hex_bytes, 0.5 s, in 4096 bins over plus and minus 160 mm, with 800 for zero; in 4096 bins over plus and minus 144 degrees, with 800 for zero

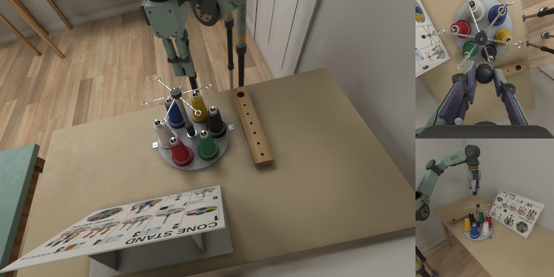R -93 307 375, 0 100 0, 15 0 99, 28. Base. Camera 646, -11 87 49, 99 13 0

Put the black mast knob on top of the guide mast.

9EF7BEA107FF7FE7CDCFA800800800
